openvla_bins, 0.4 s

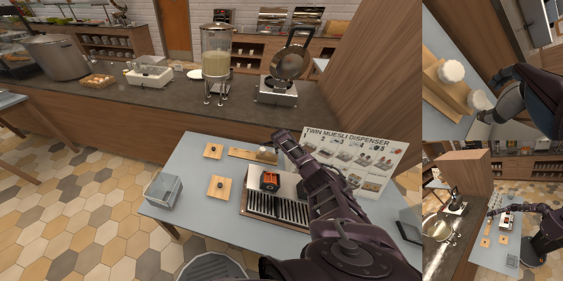R 368 45 792, 30 72 63, 27 -69 67, 48, tips 12 9 105, 20 69 105, 5 70 105, -9 34 55, -18 33 50. Base. Head -14 46. Camera 713, 0 -70 -72

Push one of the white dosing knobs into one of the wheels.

128 140 141 128 125 128 153 128 128 128 128 128 128 128 128 128 128 128 128 128 128 128 128 128 128 128 128
